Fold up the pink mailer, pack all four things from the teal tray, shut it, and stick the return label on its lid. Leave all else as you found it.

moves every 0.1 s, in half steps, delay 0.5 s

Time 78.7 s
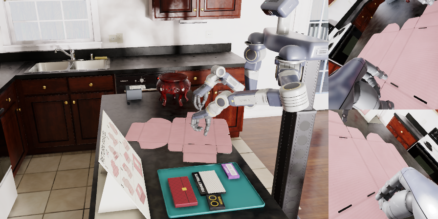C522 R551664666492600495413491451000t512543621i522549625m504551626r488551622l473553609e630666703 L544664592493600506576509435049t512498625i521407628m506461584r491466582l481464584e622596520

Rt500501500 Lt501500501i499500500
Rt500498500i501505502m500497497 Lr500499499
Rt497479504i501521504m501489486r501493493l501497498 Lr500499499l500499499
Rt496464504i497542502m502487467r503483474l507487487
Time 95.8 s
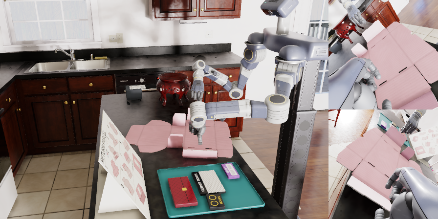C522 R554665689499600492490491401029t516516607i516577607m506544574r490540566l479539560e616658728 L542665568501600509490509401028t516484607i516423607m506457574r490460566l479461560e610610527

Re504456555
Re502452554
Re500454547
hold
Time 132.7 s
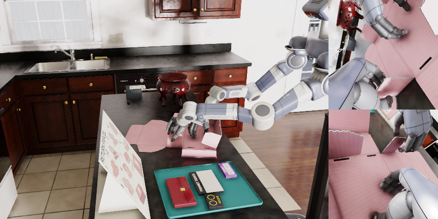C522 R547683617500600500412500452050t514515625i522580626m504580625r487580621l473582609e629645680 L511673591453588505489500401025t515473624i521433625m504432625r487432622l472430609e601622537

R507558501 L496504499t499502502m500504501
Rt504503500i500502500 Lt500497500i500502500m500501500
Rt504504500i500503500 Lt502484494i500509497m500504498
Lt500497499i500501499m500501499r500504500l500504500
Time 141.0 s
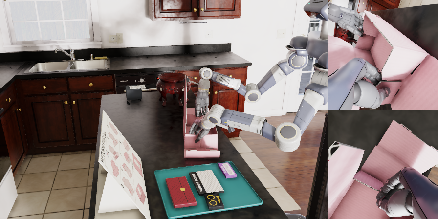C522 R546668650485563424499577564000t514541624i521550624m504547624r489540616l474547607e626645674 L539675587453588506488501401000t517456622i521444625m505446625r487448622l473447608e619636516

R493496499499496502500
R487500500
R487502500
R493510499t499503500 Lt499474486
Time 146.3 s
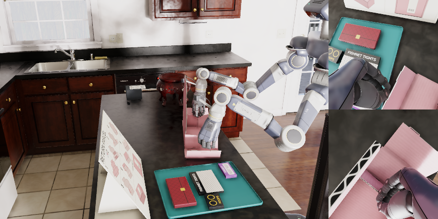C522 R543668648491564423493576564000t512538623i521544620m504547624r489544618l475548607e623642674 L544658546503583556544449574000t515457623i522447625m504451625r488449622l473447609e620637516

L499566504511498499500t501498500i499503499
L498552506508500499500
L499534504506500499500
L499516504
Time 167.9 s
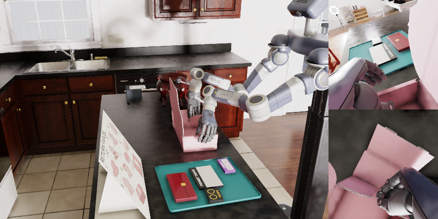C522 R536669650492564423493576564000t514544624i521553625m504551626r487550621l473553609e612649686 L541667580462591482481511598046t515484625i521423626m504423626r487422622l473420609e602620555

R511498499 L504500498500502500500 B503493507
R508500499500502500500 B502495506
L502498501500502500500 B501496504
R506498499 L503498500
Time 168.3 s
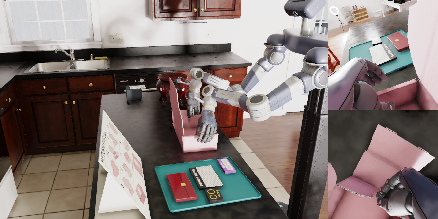C522 R536669650492564423493576564000t514544624i521553625m504551626r487550621l473553609e610651689 L541667580462591482481511598046t515484624i521423626m504423626r487422622l473420609e603620555

hold
hold
hold
hold
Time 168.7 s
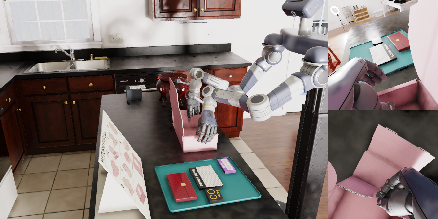C522 R536669649492564423493577564000t514544624i521553625m504551626r487550621l473553609e609652690 L541668579463591482481512597046t515484624i521423626m504423626r487422622l473420609e603620556

hold
hold
R495486488500492500500 L500478503518506491500t500498500i500503500m500502500r500502500l500502500
R488472474500482500500 L497460503537512484500t500495500i500507500m500505500r500505500l500505500
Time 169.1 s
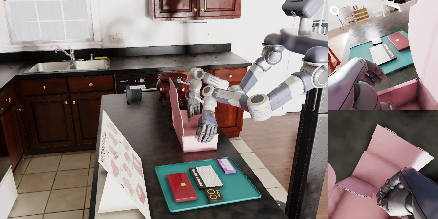C522 R536669650492564423493576564000t514544624i521553625m504551626r487550621l473553609e609652690 L541667580462591482481511598046t515484625i521423626m504423626r487422622l473420609e603620556

R483468467502480501500 L497460500545512483500t500495500m500506500r500505500l500505500
R484466476502482501500 L499468502546512486500t500495500i500507500m500506500r500505500l500505500
R487454515507488501500 L499478502546512492500t500495500i500507500m500506500r500505500l500505500e521502463
R490446562513498503500 L502488501548510496500t500496500i500507500m500506500r500505500l500505500e528510461
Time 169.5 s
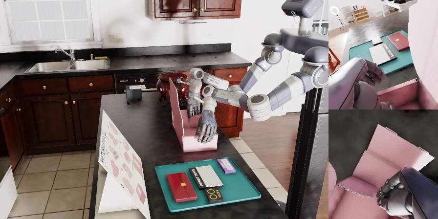C522 R535667649494563423492577564000t514544624i521553625m504551626r487550621l473553609e608651690 L541666580465593488483507598045t515484625i521424626m504423626r487422622l473421609e603620554

R492454585513502503500 L503494503547508497500t500495500i500507500m500506500r500505500l500505500
R491472589512502502500 L503496503548508498500t500495500i500507500m500506500r500505500l500505500
R490494593509500502500 L502496501548508498500t500495500i500507500m500506500r500505500l500505500
R490510596505500504500 L500498500545508499500t500495500i500507500m500506500r500505500l500505500
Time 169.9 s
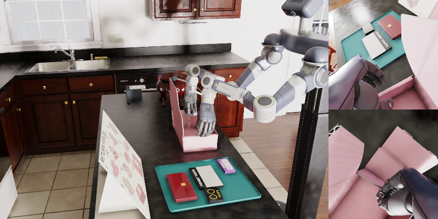C522 R532659646504566425483575564000t514544624i521553625m504551626r487550621l473553609e600644689 L540659582475594524491474596030t515477625i521433626m504431626r487429622l473427609e607619546

R490520596 L502506501537506499500t500495500i500508500m500506500r500505500l500505500
R492524594502500504500e513500544 L502512501528504500500t500495500m500506500r500505500l500505500
R492530585 L503512500517504498500t500495500i500504499m500506500r500505500l500505500
R494538570499500502500 L504512501506502499500t500494499m500506499r500505500l500505500
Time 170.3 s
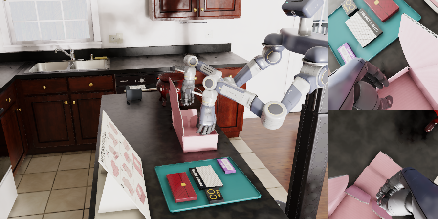C522 R529653663502572430482569570000t514544624i521553625m504551626r487550621l473553609e597640694 L541658584479582554496444583018t515472625i521440626m504437626r487434622l472433609e613623540

R497550544496500502500 L503508500502500501500t500494500r500506500l500505500
R500562518493500499500 Lt500495500r500506500l500505500
R502564504491500498500 Lt500496500
R503560497492500501500 Lt500497499i500502499
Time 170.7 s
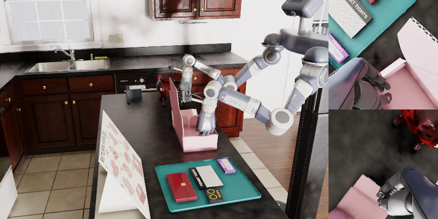C522 R527658684500573431480567571000t514544624i521553625m504551626r487550621l473553609e600641704 L540659584482565574498425566004t515466625i521449626m504445626r487440622l472439609e619629538

R503546497494500501500 Lt500492497i499505498m500502499
R503530497496500499500 Lt501486495i499508497m500503499
R501512498 Lt501495498i499504499m500501500
Lt501497499i500503499
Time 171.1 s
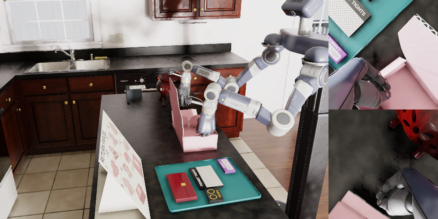C522 R526672692501569428481571567000t514544624i521553625m504551626r487550621l473553609e605644707 L541660584482564575499424565000t515460625i521449626m504450625r487448622l472446609e620631538

Lt501498499
hold
hold
hold
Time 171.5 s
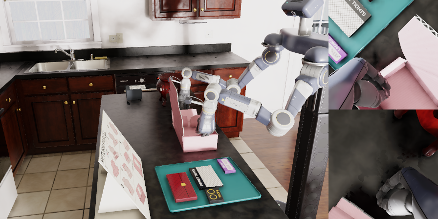C522 R526679692502566425481574565000t514544624i521553625m504551626r487550621l473553609e607646706 L541660584482564575499424565000t515458624i521449626m504451625r487449622l472447609e620631538

R504498498
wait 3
L503506500
R502500494 L503514500e501500498
R506508471502500501500 L503518500
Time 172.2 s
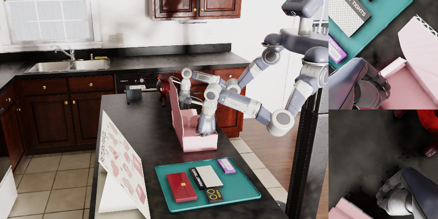C522 R526679691501566425481574565000t514544624i521553625m504551626r487550621l473553609e607646706 L541660584482564575499424565000t515459624i521449625m504451625r487449622l472447609e620631538

R509514448506500502500 L503518500
R510510441514502502500 L503524500
R509504442522504502500 L502528501
R507502451525504505500
R506502458525504505500e500504487
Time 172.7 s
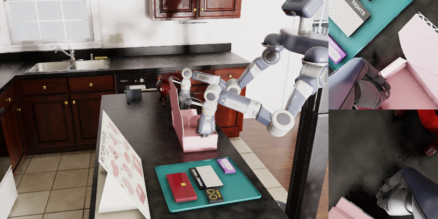C522 R526679690501566425480573565000t514544624i521553625m504551626r487550621l473553609e607647704 L541662584482564575499424565000t515460624i521449625m504454624r487449622l472447609e620631538

R503502469516502503500 Lm499490505
R501502480506500499500
R500496487
R501488493
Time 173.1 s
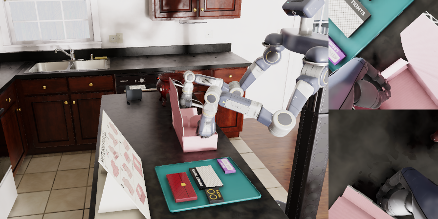C522 R528682679499574432480566572000t514544624i521553625m504551626r487550621l473553609e609650700 L541663584482564575499424565000t516461624i521450625m505460620r488455619l472447609e621631538

R501482493 Lt500496499
R501480493t502505499i499497499m501497499
R499480492493500502500t501501499i499499499m501500499r500502500l500502500
R501478490488498505500t501497500i500500499m500502499r500504500l500504500
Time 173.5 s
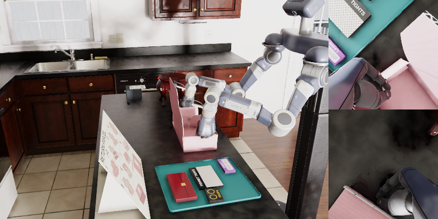C522 R529682673497581442480557580000t514544624i521553626m504551626r487550621l473553609e609650698 L541663584482564575499424565000t516461624i521450625m505460620r488456619l472447609e620631538

R500472484484496507500t501485501i500509500m500505498r500508500l500511500
R501470480482496506500t501484501i500509500m500506499r500508500l500509500
R500480484488498505500t502482501i500507500m500509500r500509501l500507500 Lm498489505
Rt502483502m500507501l500504500
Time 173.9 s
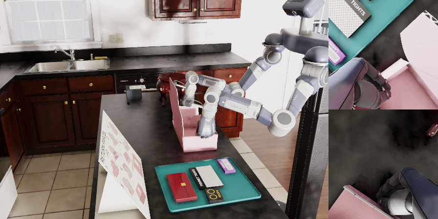C522 R529679672496581441480557580000t514546624i521554626m504552626r487550621l473553609e608650697 L541663584483564575499424565000t516461624i521450625m505460620r488456619l472447609e620631538

Rt502485502 Lt500496498
Rt501488502
hold
Rt500494502 L503520505i500501500
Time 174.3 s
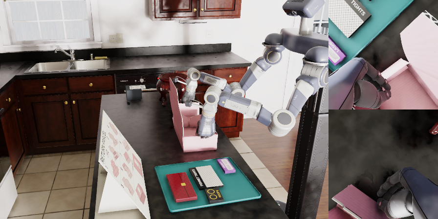C522 R529672669494573432476565572006t514539622i521562625m504558624r487559621l473563609e609651697 L541663584482564574499424565000t516461624i521450625m505460620r488456619l472447609e620631538

Rt500497501
Rt499499501
Rt499500501
Rt499500501 Lr499493503
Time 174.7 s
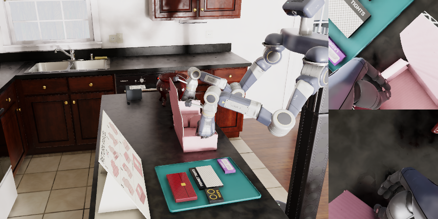C522 R529672668493573432475565572022t516526624i521563625m504563625r487563622l473566609e609651697 L541663584483564575499424565000t516461624i521451625m505460620r488456619l472447609e620631538

Rt499500501
Rt499500500
hold
Rt499499500
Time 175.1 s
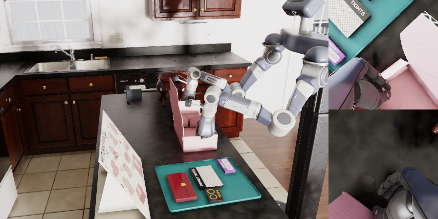C522 R529672668493573432475565572023t516525625i521563625m504563625r487563622l473566609e609651697 L541663584482564575499424565000t516461624i521450625m505461619r488456619l472447609e620631538

R502500494498500499500t499495500i500504500m500504500r500504500l500503500
R501490483494498498500t499494500
R502482470490496497500t498491500i500505500m500505500r500505500l500505500 Lt501496499
R504478464487496497500t498490501
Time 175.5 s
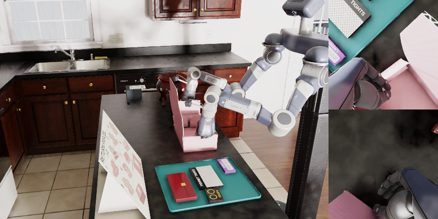C522 R529672668493573432475565572019t516529625i521563625m504563625r487563622l473566609e609651697 L541663584482564575499424565000t516461624i521450625m505461619r489456618l472447609e620631538

R504480461487498500500t499490501i500504500m500504500r500504500l500504500 Li499502499
R505484457488498498500t499492500 Lt500496499
R506488453491498498500t500494500
R507490448
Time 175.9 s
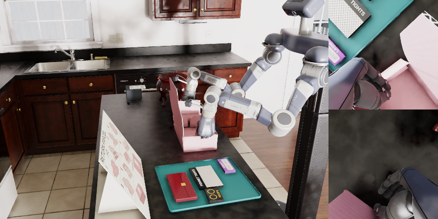C522 R529671667494571430476567570022t515529624i521566625m504566625r487566622l473568609e609650697 L541663584482564575499424565000t516461624i521450625m505461619r489456618l472447609e620631538

R508494447502500501500t501501500
R504500454512504507500t501509499i500497500m500498500r500499500
R502506463525506513500t501504500i500501500m500501500r500501500l500501500
R503512471537510515500m500501500e497500487
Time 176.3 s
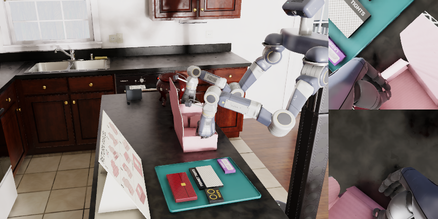C522 R531666656497564423475574562036t514519624i521571625m504571625r487571622l473573609e607649693 L541663584482564575499424565000t517462624i521451625m505461619r489456618l472447609e620631538

R502518478544514519500t501500500i500501500m500501500r500501500
R501520483547514518500m500499500
R503522484548516517500t500504500i500498500r500495500l500495500 Li500501500
R502524488546518517500t500508499i500496500m500498500 Lt500496499
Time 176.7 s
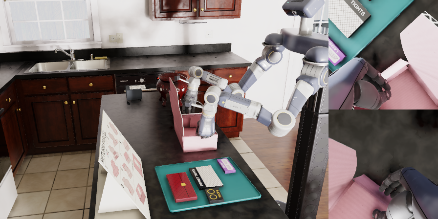C522 R532665646494568427474570567033t514522624i521570625m504570625r487571622l473573609e606650689 L541663584482564575499424565000t517462624i521451625m505461619r489456618l472447609e620631538

R499522494541516516500t500507499r500498499
R498522499528510510500t500506499i500495499m500497499r500498499l499498500
R496520505517506504500t500505499i499495499m500497499r500497499l499498500
R498520509514506502500t500505500i499495499r500498500
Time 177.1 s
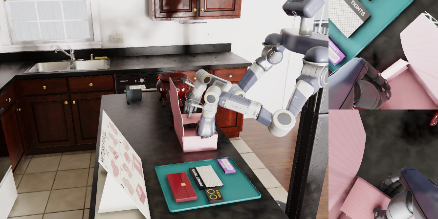C522 R531669643477586454474540588035t515522624i521572625m504572625r487572622l473574609e605649685 L541663584482564575499424565000t517462624i521451625m505461619r489456618l472447609e620631538

R498516512514506502500t500505499i500495499m500498500l500498500
R497512513516508503500t499507499i500495499m500498500
R497512516519510505500t499506499i500498500
R497512519519510505500t500502500i500501500m500501500l500501500 Li500502499
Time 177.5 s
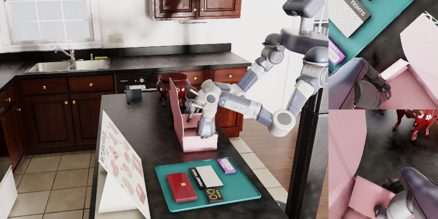C522 R531673643465591480480513597026t516528623i521569625m504570625r487569621l472569609e604648681 L541663584482564575499424565000t517462624i521450625m505461619r489456618l472447609e620631538

R497510519519510503500t501500500i500503501 Lm497488506
R496508517519510503500t500499500i500505500m500503500r500502500l500503500
R495508519517508504500t500503499i500502500m500501500r500501500l500501500
R497508519517508504500t500503499i500502500m500502500r500502500l500502500e492490494
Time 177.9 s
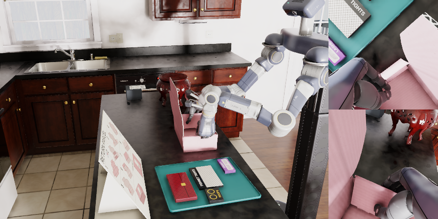C522 R531674644462592492484502599022t515529624i521563624m504567624r487567621l472567609e603647678 L541663584482564575499424565000t517462624i521450625m505461619r489456618l472447609e620631538

R497508519517510504500t500500499i500506500m500506500r500506500l500506500e491490492 Lt500497499
R496506520515510504500t500497500i500509501m500507501r500509500l500511500 Li500501500
R497506519515508504500r500507500 Lt500497498
R496506517515508504500t500497500i500507500m500505500r500506500l500508500
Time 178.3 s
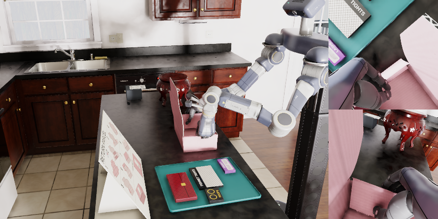C522 R531675646458590506490489599031t516522624i521567625m504569624r487568621l472569609e602646676 L541663583482564575499424565000t517462624i521451625m505461619r489456618l472447609e620631538

R497506516513508503500t500499500i500505500m500505500r500505500l500505500
R499506517512508502500t500498500i500506500m500506500r500506500l500505500
R499508517510508501500t500499500i500505500m500506500r500505500l500505500
R497508519508506499500t499500501i500505500m500505500r500505500l500504500
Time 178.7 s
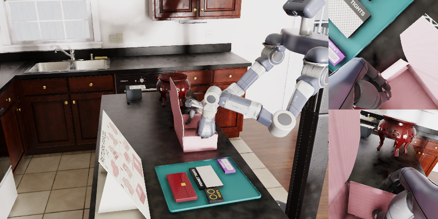C522 R531674648455588517495479598042t515516624i521573625m504574625r487574621l472575609e601644674 L541663583482564575500424565000t517462624i521451625m505461619r489456618l472447609e620631538

R497508519507504498500t499500501i500505500m500505500r500505500l500504499
R497510519507504498500t499501501i500505500m500504500r500504500l501501500
R499512517506504499500t499505501i500502500m500501500r500501500l500501500
R498514514t498508501
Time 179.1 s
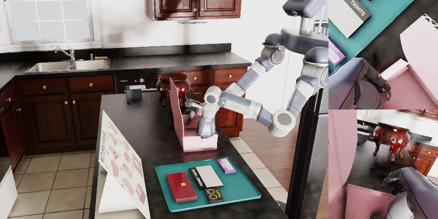C522 R531674650453584527501470595060t516506624i521581625m504581625r487582621l472585609e600643672 L541664583482564575499424565000t517462623i521451625m505461619r489456618l472447609e620631538

R498516514t499504501m500500501r500496500l500497500
R498516514t499508501i500497500m500499500r500494500l500495500
R498516514t499511501i500496500m500498500
R498516512r500498500
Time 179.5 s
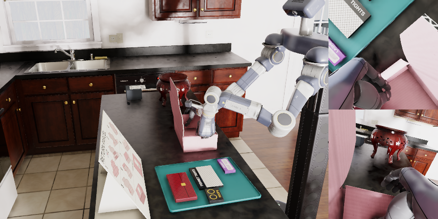C522 R531675651454583531502467594072t516500624i521587625m504587625r487587621l473589609e600643671 L541664583482564575499424565000t517462623i521451625m505461619r489456618l472447609e620631538

R498518512
R500522513
R500526513
R498532512
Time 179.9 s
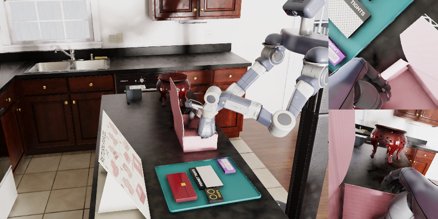C522 R531676652454583531503466594074t516498624i521587625m504587626r487584621l473586609e601643671 L541664583482564575499424565000t517462623i521451625m505461619r489456618l472447609e620631538

R498536512t498507500i500497500m500498500r500498500l500498500
Rr500497500
R497530513i500497500m500498500l501498500
Rt498506500i500498500m500497500r500497500l501498500
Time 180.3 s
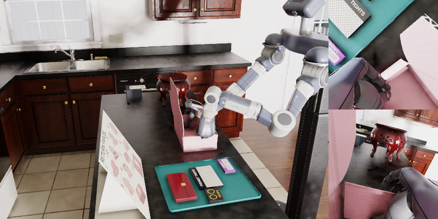C522 R531677652455584532503466594065t517504625i521584625m504585625r487582621l472584609e601643671 L541664583482564575499424565000t517462623i521451625m505461619r489456618l472447609e620631538

Rt498507500i500498500l501498500
Rt497500499i500505500m500503500r500507500l502505500
R497520513t497500499
R497512513t497499499i500506500m500505500r500508500l502506500
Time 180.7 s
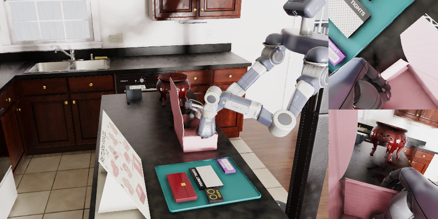C522 R531678652457585532502466594060t517507625i521581625m504584625r487580621l471582609e600643670 L541664583482564575500424565000t517462623i521451625m505461619r489456618l472447609e620631538

R495504512t498500500
R497496510t498499500i500503500m500503500r500503500l501505499
R498490509
R499488507t500501500
R501492506
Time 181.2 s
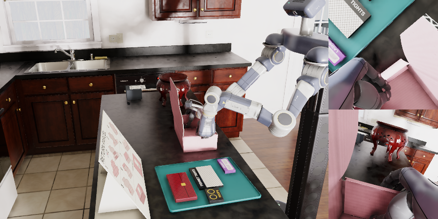C522 R531678652458585532502466594063t515507624i521584625m504585625r487585622l472585609e600643670 L541664583482564575499424565000t517462623i521451625m505461619r489456618l472447609e620631538

R501498506t502504500i500499500r500496500l500496501
R499504504t502509501i500497500m500498500r500494500l500494501
R499510504t502515500i500494500m500497499
R499512504t502520500i500492500m500495500
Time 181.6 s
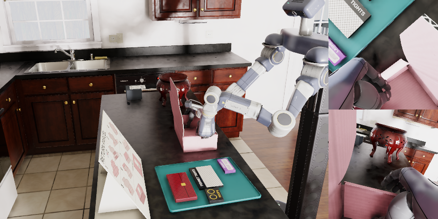C522 R531677653456584532503465594069t513504624i521588625m504588625r487588622l473590609e600643671 L541664583482564575499424565000t517462623i521451625m505461619r489456618l472447609e620631538

R499514507t502514500i500496500m500498500
R499516510t501516500i500497500m500498500
R498518512t501503500i500503500r500501500l500501500
R498522512
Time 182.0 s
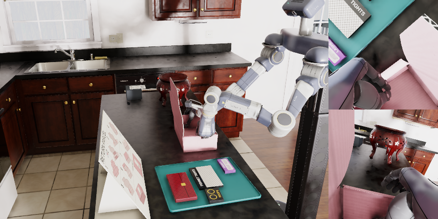C522 R531676653454583532503465594070t514503624i521587625m504588625r487585622l473587609e601643671 L541664583482564575499424565000t517462623i521451625m505461619r489456618l472447609e620631538

R498526512t500504500
R498526509
R498530509t500507500
R498532509t499508500
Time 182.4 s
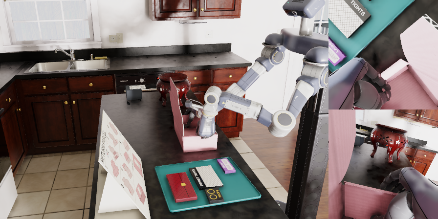C522 R531677652454583531502466594059t515508624i521580625m504584625r487583622l473585610e601644671 L541664583482564575499424565000t517462623i521451625m505461619r489456618l472447609e620631538

R498534512
R498534512t498508500
Rt498509500
hold
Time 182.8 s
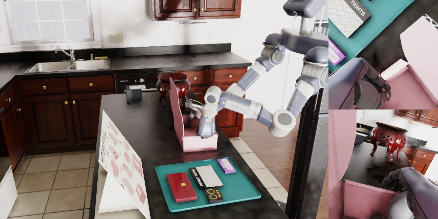C522 R531678652456584531502466594062t516506624i521583625m504583625r487583622l472585610e601643670 L541664583482564575500424565000t517462623i521451625m505461619r489456618l472447609e620631538

Rt497509500
R497526510i500501500m500501500r500501500l501502499
R497502500502502510500
R498478490498500509500t497505500i500499500r500496500l501497500 L502516507
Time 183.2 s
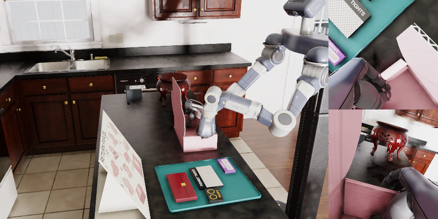C522 R531678652457585531501466594061t517508624i521583625m504583625r487583622l471585610e601643670 L541664583482564575500424565000t517462623i521451625m505461619r489456618l472447609e620631538

R497464487488494505500t499507500i500497500m500498500r500494500l501494500e494496516 L502510507
R499460489477490499500t502509500i500494500m500497500 L502502507
R502458491471488494500t502514498i500491499m500494499l500497500 L503494505
R504454493474486491500t501515498i500490499m500493500 L506484505m498490505
R509456492482482487500t500497500i500499500m500500501 L513462506
